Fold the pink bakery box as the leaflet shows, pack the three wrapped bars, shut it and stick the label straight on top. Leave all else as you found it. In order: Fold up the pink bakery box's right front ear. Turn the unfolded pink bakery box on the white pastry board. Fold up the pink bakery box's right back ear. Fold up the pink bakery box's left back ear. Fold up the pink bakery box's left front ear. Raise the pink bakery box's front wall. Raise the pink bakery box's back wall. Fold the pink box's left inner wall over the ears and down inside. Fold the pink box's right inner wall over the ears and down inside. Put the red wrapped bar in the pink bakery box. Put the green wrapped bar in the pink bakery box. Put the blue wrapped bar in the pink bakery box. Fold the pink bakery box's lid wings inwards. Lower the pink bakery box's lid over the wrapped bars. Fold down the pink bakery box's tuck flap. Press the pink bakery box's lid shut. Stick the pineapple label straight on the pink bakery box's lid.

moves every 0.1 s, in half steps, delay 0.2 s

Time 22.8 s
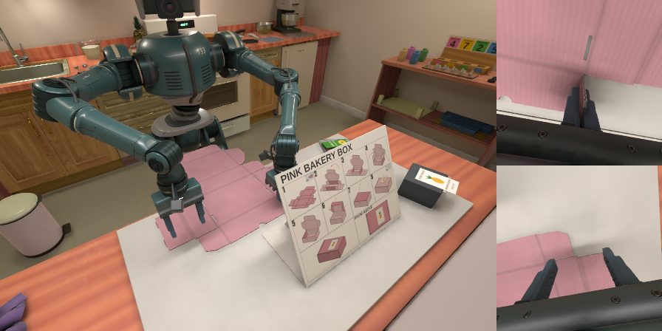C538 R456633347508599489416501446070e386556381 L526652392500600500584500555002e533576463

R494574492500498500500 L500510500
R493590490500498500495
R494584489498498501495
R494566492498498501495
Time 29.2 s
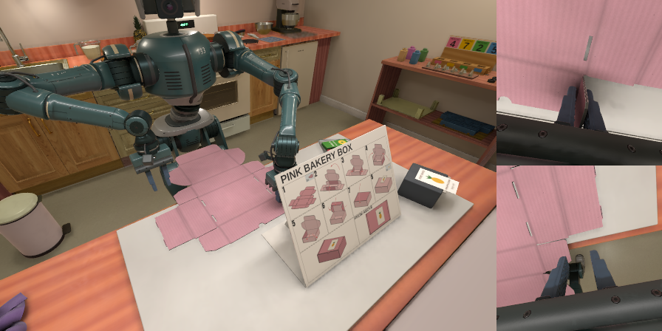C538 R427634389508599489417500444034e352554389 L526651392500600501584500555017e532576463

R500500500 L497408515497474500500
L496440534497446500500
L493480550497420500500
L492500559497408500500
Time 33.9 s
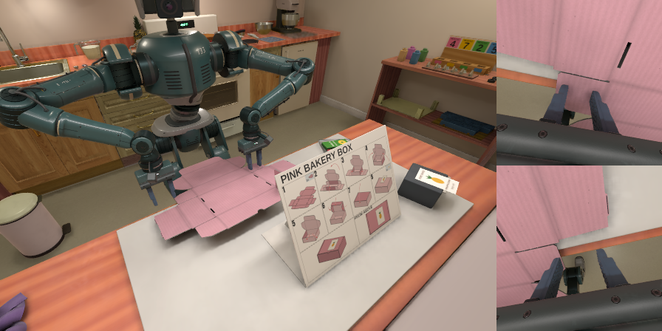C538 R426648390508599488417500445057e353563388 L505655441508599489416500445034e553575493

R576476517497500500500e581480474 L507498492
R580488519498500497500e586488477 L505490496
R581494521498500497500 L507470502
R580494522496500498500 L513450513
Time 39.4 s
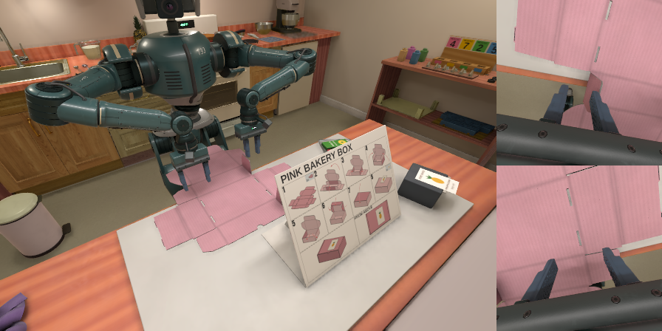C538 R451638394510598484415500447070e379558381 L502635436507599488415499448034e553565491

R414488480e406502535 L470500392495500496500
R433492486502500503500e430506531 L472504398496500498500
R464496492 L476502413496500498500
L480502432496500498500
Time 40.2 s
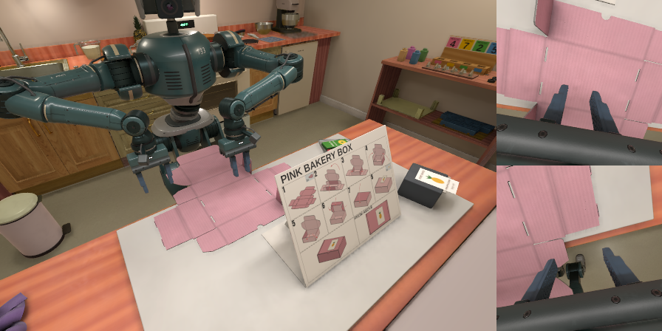C538 R424634389508599488415500447070e349557390 L493630401511598483415500448034e536564465

hold
L500500500
R500520500500500500464 L500520500500500500536
R501554502500498500500 L502558499
R502578503 L503588498
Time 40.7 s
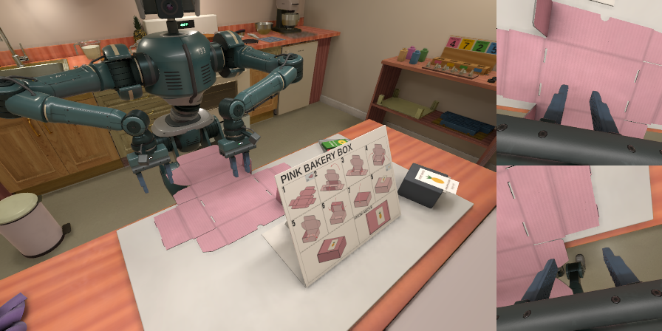C538 R425634389507599488415500447070e349557390 L493631401511598482415500448034e536564465

R502584503 L502594496
R500574503e523526487 L499582498
R500554500e520514490 L500562500
R500532500e512510496 L501536502e497514500
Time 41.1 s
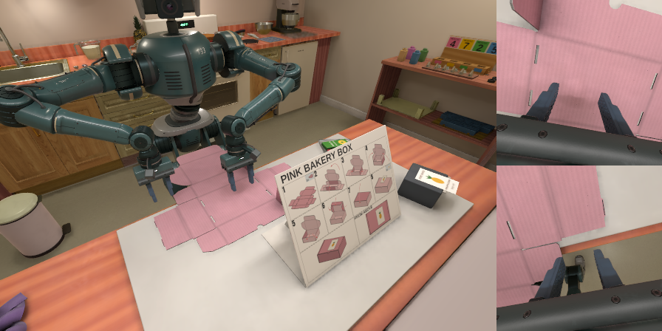C538 R425649390507599489416500447040e353563388 L493647401511598483415500447066e534573464

L500516500
R500504497
hold
hold
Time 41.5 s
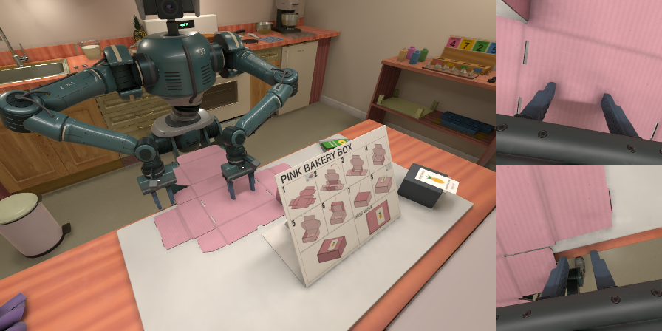C538 R425657390507599488416500446034e356566386 L493654401511598482415500447070e533577464

hold
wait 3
R511500504 L501518502
R521500511 L500520500
R517494509
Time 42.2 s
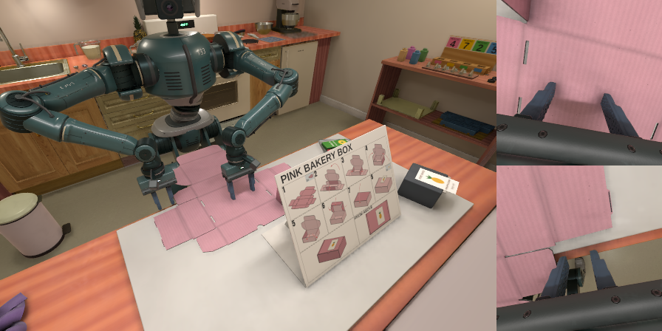C538 R425657390508599488415500447034e356566386 L493654401511598482415500447070e533577464

R512484506 L500522500
R512476506
R515472506
R520466510
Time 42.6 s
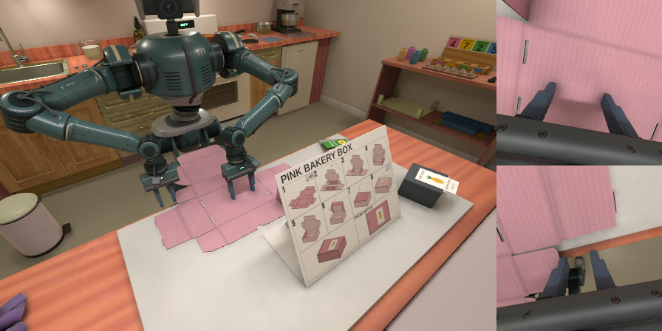C538 R427654391506599488415499447033e358565386 L493654401511598482415500448070e533577464

R525460513
R537460522
R548466529
R557480535e561488484
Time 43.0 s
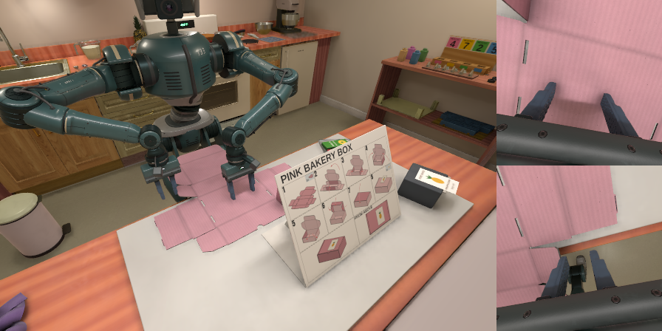C538 R430646393506599488415499447033e359562385 L493654401511598482415500448070e533577464

R559494538e572492482
R556504533e573500487
R550518532
R544532527
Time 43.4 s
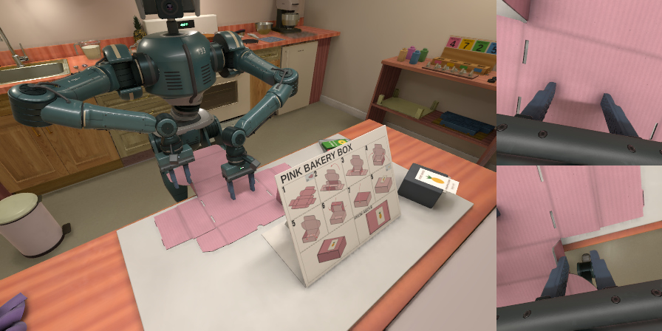C538 R442642400507599488416500447034e370560382 L493654401511598482415500448070e533577464

R536540520
R525542513
R516540508
R510532503
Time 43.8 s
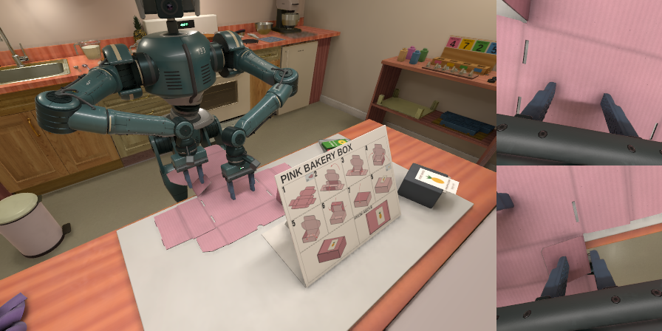C538 R450649406507599488416500447034e384564381 L493654401511598482415500448070e533576464

R504524499
R502514499
hold
R500512497501500502500
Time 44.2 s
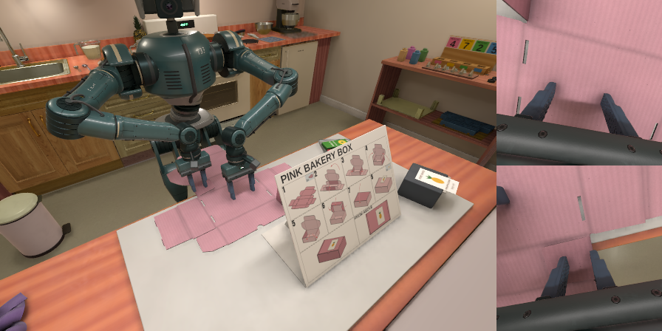C538 R452653407508599488416500447033e388568381 L493654401511598482415500448070e533576464

hold
hold
R500510497
R498492497
R492468493e489474499
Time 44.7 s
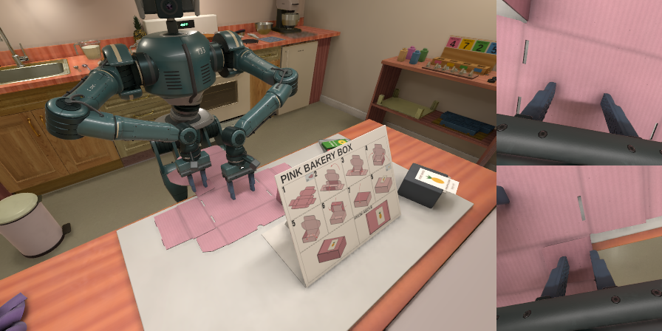C538 R452653407508599489416501446034e387568381 L493654401511598482415500448070e533576464

R481448485e470458500
R469440476
R458446469
R456456463
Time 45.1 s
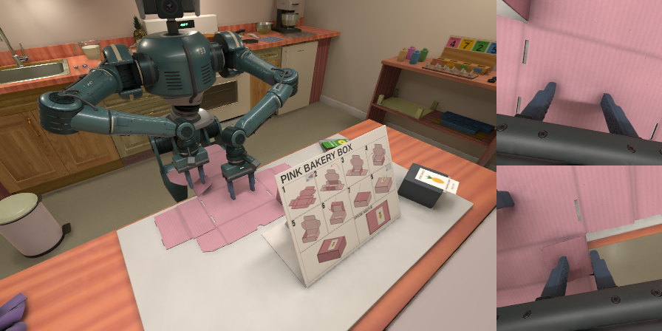C538 R450647406508599488416500447034e384563381 L493654401511598482415500448070e533577464

R477460447
R504462429
R521480406
R528496385e509496498
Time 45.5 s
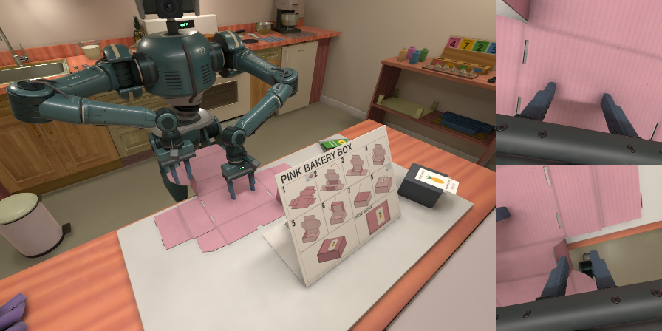C538 R442636397508599488416500446034e370557383 L493654401511598482415500448070e533577464

R529506380e522498496
R529506380
R528506382
R526506387499500498500
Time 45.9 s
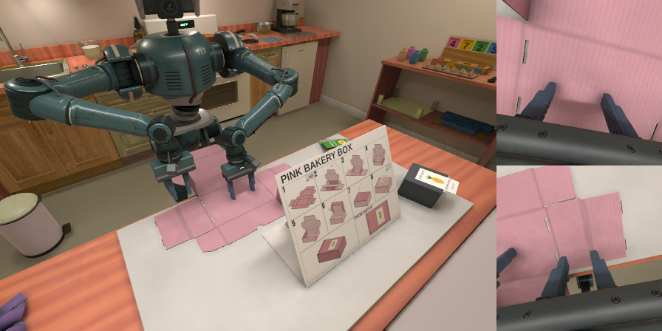C538 R447633374507599489415500447034e371556382 L493654401511598482415500448070e533577464

R523506405
R517504427
R511504459
R503504485
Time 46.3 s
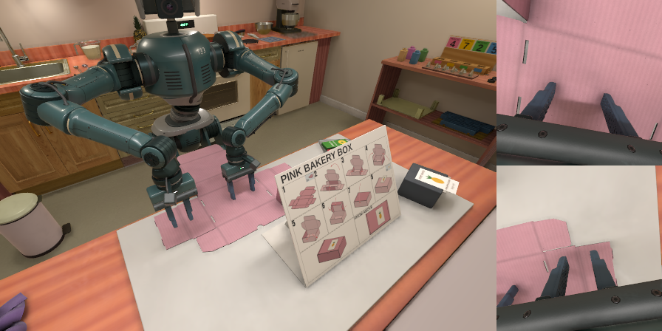C538 R451634353507599489415500447034e380559381 L493654401511598482415500448070e533576464

hold
hold
hold
hold
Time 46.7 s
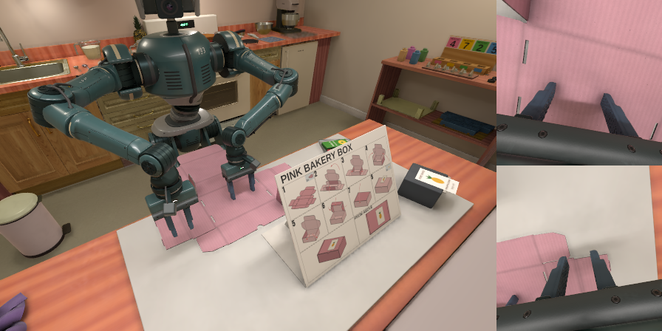C538 R453634345508599489416500446034e383560381 L493654401511598482415500448070e533577464

R502504499
R503506498
hold
R500504497
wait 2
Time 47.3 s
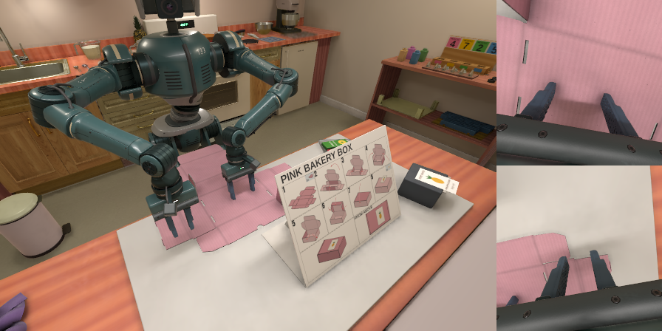C538 R453635345508599488415500447034e383560381 L493654401511598482415500448070e533577464

R499538496
R498572494
R498586494
R499582496
R499566496500502500500e514528502
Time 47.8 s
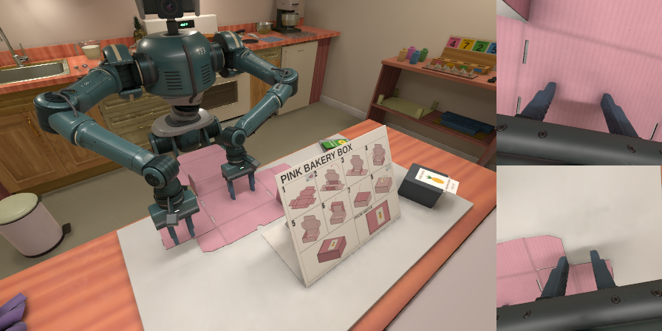C538 R452644345507599488416500446034e384564381 L493654401511598482415500448070e533577464

R499546496e511518501
R500524497e506510501
Re498506501
hold
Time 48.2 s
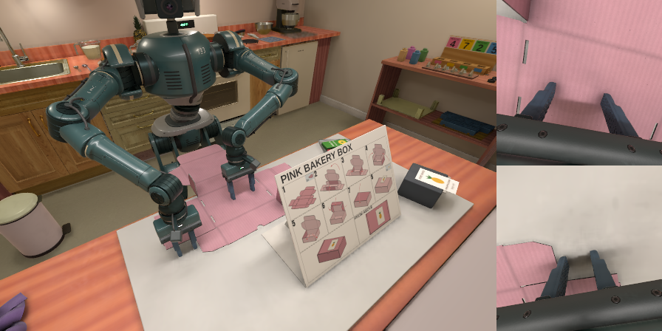C538 R452656344507599488415500447034e387570381 L493654401511598482415500448070e533576464

hold
R512514506
R523510513
R523502513
R515494509
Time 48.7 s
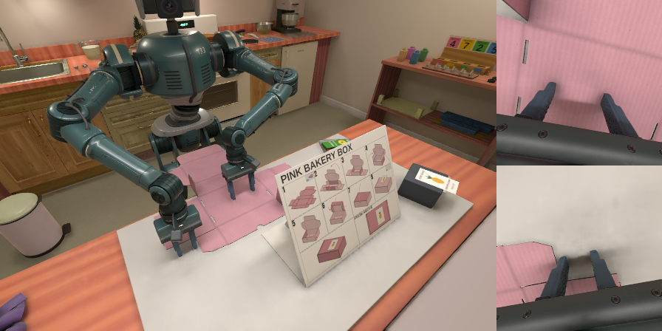C538 R452656344506599488415499447034e387571381 L493654401512598482415500448070e533577464

R513482507
R516470511
R523464513
R529460518
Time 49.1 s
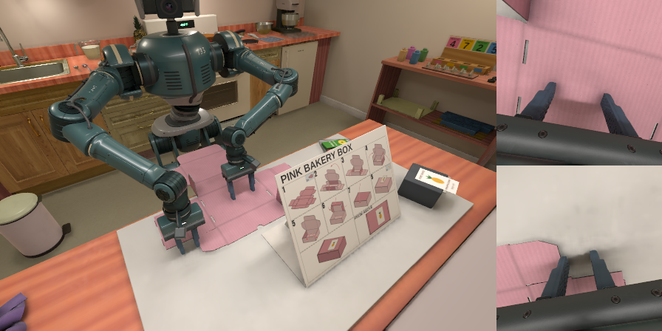C538 R454654346506599487415499448033e388570381 L493654401511598482415500448070e533576464

R541460527
R552466535
R562480541e538484504 Le496508498
R567498544
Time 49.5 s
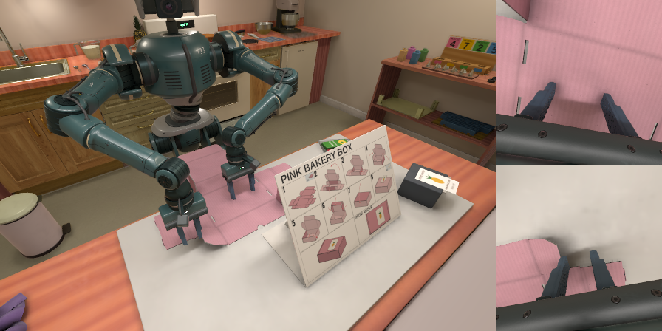C538 R458645348506599487415498448033e389565381 L493654401511598482415500448070e533576464

R558506533
R552518531
R544532527
R536540520
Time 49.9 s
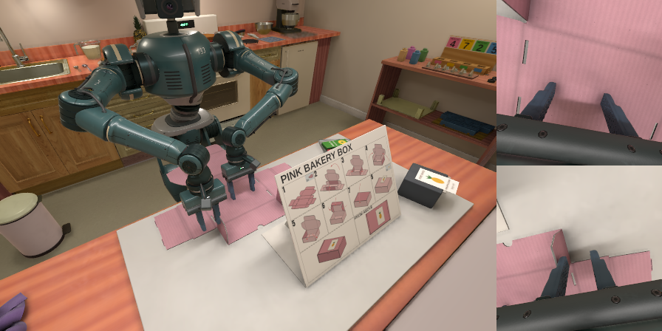C538 R471642356507599488415500447034e399564382 L493654401511598482415500448070e533576464

R525542513
R515542506
R507534502
R503526500
